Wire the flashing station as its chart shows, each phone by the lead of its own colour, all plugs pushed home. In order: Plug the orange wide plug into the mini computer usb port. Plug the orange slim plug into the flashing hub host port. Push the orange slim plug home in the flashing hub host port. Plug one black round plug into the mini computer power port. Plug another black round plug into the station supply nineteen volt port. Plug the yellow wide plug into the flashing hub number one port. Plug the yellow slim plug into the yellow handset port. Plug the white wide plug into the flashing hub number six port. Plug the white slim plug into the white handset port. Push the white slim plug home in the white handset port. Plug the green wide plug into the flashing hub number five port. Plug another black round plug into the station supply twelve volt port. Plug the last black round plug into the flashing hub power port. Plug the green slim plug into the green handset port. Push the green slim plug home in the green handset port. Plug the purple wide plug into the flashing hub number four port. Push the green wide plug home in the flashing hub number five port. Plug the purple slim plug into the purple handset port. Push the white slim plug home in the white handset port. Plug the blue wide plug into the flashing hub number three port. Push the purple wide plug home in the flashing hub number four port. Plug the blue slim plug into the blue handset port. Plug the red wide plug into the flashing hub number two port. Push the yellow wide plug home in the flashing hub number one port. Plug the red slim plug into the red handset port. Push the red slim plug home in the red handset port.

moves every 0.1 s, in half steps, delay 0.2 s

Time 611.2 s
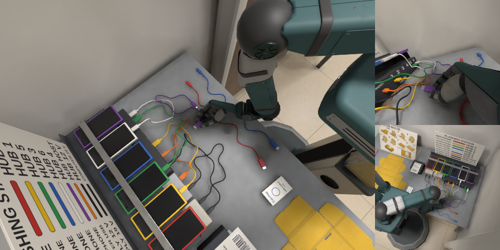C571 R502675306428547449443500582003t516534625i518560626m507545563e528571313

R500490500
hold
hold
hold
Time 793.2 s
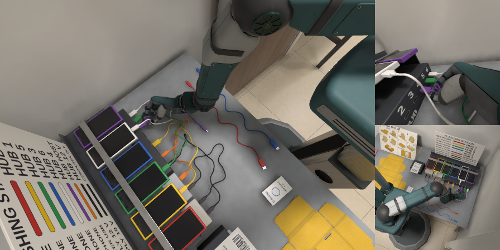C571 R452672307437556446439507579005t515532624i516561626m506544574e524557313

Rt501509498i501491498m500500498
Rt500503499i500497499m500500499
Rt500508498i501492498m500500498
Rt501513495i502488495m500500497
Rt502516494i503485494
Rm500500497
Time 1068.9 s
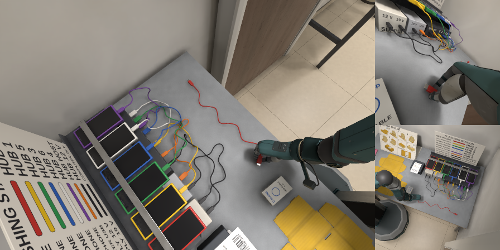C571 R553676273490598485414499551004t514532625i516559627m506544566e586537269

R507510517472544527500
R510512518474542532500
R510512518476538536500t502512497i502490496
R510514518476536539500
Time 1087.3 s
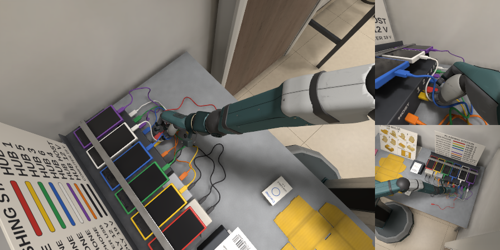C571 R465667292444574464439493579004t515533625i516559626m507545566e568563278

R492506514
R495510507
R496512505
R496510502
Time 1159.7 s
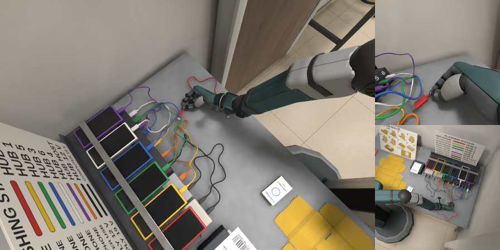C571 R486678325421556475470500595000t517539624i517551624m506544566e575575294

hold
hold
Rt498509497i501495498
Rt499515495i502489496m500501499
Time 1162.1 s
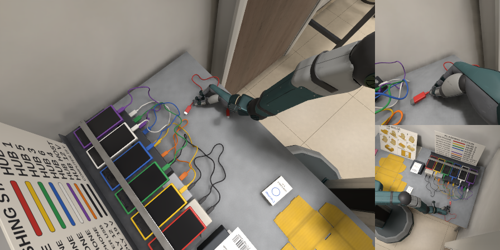C571 R498678328414546480477500597000t517542626i517553626m506544574e576573298

Rm500500497
Rm500500497
Rm500500497
Rm500500497
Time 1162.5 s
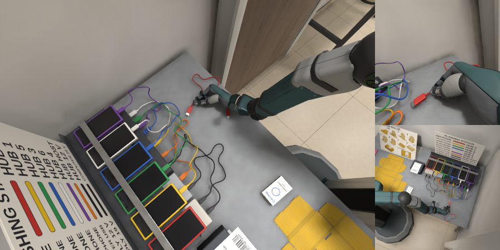C571 R498677328413546480478500597000t516543625i517552626m506544570e576573298

Rm500500497
Rm500500497
Rm500500497
Rm500500497
hold
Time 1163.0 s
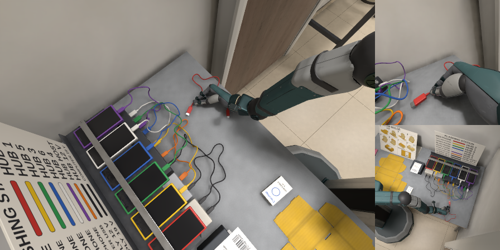C571 R498677328414546480477500597000t516543625i517552626m506544566e576573298

Rm500501498
hold
hold
hold
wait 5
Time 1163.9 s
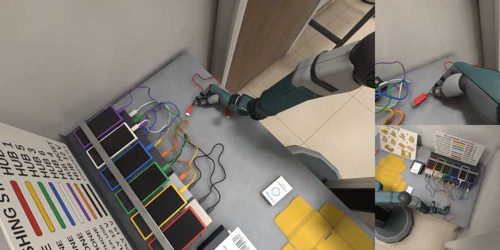C571 R498677328414546480477500597000t516543625i517552626m506545563e576573298

hold
hold
hold
hold
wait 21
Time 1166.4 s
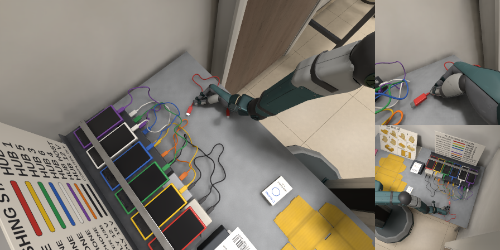C571 R498677328414546480477500597000t516543625i517551626m506545563e576573298

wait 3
R501494502
R500486500t501521492i504479491
R499480498502498495500t500513495i502487495m500499503
R498476496504496486500t500497498i500503499m500499506
R494474494508492477500t499485499i498515500m500498508
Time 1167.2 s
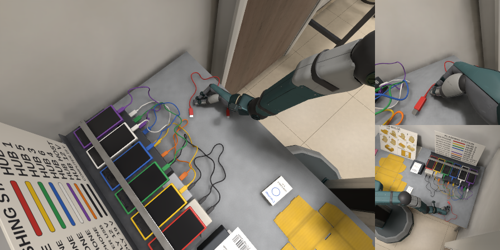C571 R498676328414546480477500597000t516542625i517551626m506545563e576571298

R492474490509488470500t499484499i498516500m500499508
R493472488511484466500t499487500m500498504
R496474489510484469500m500500502
R496484493506490478500i500502500m500501502
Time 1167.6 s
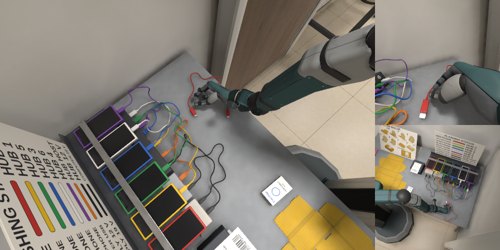C571 R498673327420556478473499596000t515536624i516558625m506543569e575561297

R498494496
hold
R499500498500500500500
hold
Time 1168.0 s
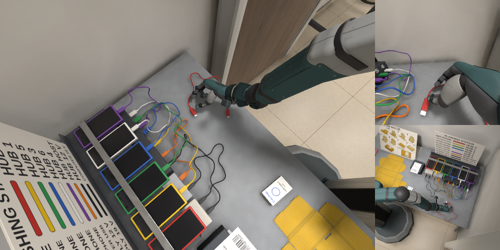C571 R497669325434571475465500594014t515526624i515568626m506543574e575553297

hold
hold
R498498496517486493500
R494494494534472483500
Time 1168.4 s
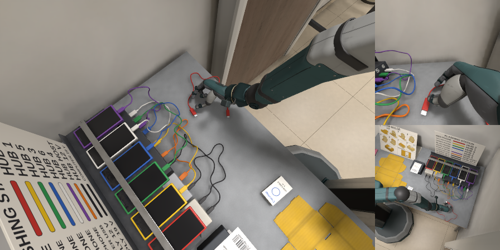C571 R497669325434571475465500594014t515526624i515568626m506544574e575553296

R492492493543466479500
R492494493543464479500
R491494491543464479500
R492494490543464479500
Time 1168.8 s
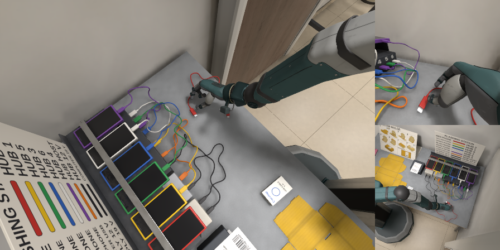C571 R497669324447583482447484584014t515526624i515568626m506544574e575552296

R492494489542464481500
R493496488542464481500
R493496488542464481500
R494496489542464481500
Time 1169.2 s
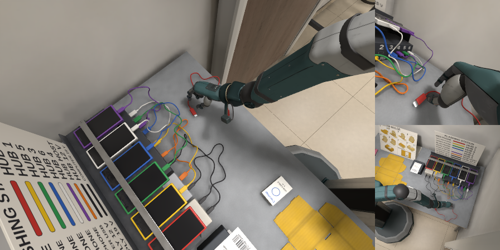C571 R496668323462593497425471560014t515526624i515568626m506544574e575549294

R494498489542464481500
R493498488542464481500
R493498488542462481500
R495500487543462483500
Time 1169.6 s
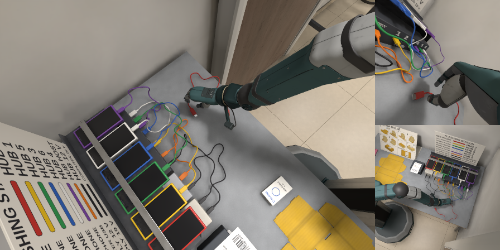C571 R495668322473595518410469529014t515526624i515568626m506544574e574548292

R496500489543462483500
R498502488543464483500
R496500489543464483500t500501500
R499502489543464483500
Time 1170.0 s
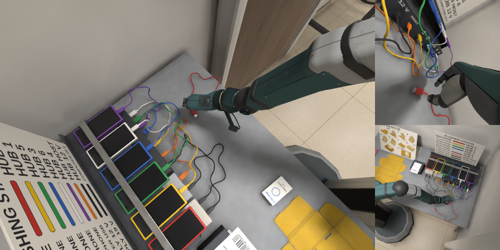C571 R494667320477589540403477496014t515526624i515568626m506544574e573548289

R499502489543464483500
R499502489541466484500
R499500494526478490500
hold
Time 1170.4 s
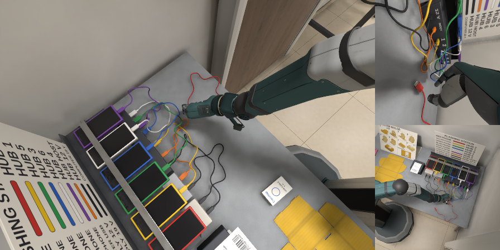C571 R493667319474576559406494466014t515527624i515568626m506544574e572548287

R500500500
R500500500500500500500
hold
hold
hold
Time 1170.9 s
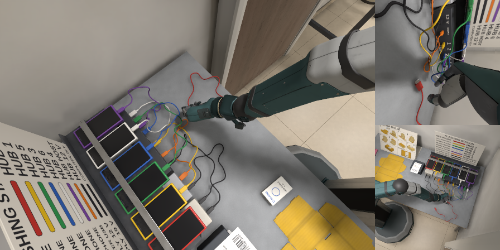C571 R493667318472572564409500459014t515527624i515568626m506544574e572548286

R502518499506496503500
R504534498512494505500
R505540497512494505500
R501532497507496505500
R501526497505498504500
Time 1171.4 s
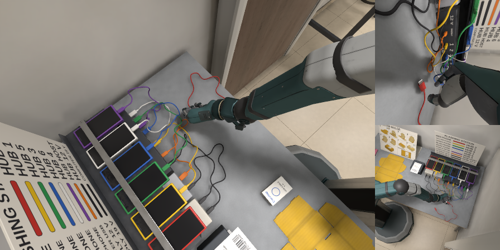C571 R493670318469569566410501457013t515527624i515568626m506544574e571552286

R500520500
R500516500
R502516499
hold
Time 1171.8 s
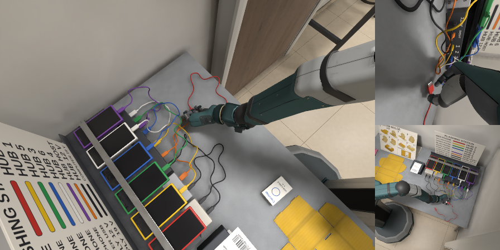C571 R493676318466566568410500455013t515527624i515568626m506544574e571558286

R500504500
Rt501505500i500495500
hold
Ri501494500
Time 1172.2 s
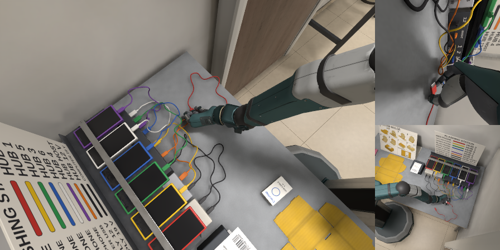C571 R493677318466565568410500455013t514527624i515568626m506544574e571560286

Rt501505500i501492500
Rt501505500i501492499
Rt501505500i501490499
Rt501505500i502489499
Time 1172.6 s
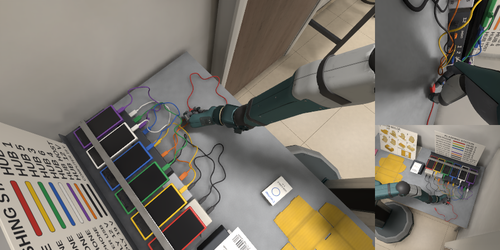C571 R493677318466565568411499455007t514532625i515565627m506544574e571560286

R503504501501500497500t501501500i501493499
Rt501505498i502491497m500500499
Rt501507497i502490496m500500497
Rt501509498i502488497
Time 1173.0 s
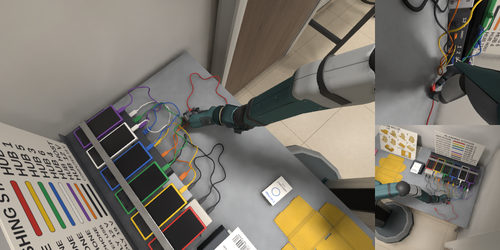C571 R493677317466565568411500455004t515534625i515562627m506544574e571560286

R504504503i502488497m500500497
Rm500500497
Rm500500497
hold
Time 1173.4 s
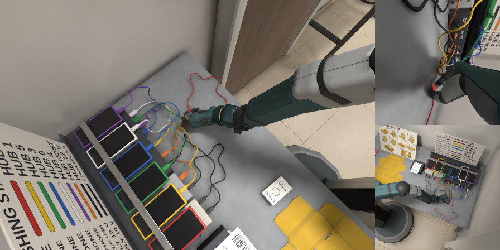C571 R493677318466565568411500455002t515535625i515562627m506544571e571560286

Rt500505499i501491498m500500498
Rt500502499i500497499m500500501
R502502504t500499500i500501500
Rt500497500i500503500
R501500502t500495500i499505500
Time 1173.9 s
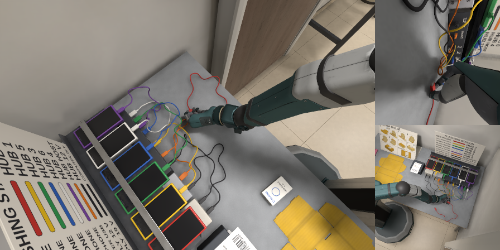C571 R493677318466565568411500455003t515535625i515562627m506544568e571560286

Rt501492500i500506499m500500502
Rt500495499i500505498
Rm500500502
Ri500500499m500500502
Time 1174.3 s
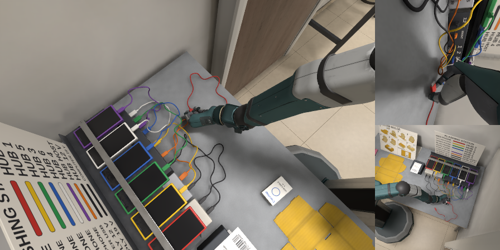C571 R493677318466565568411500455009t515530625i515565627m506544570e571560286

Ri500498500
R500500500t500501500m500500502
R503500496500500500500
R503500494
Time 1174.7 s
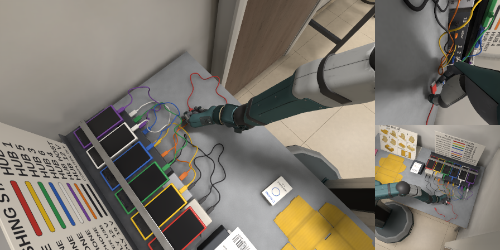C571 R493677318466565568411500455013t515528624i515568625m506544573e571560286

R503502494
R504504495500500500500t501503499i501497499m500500499
Rm500500497
hold
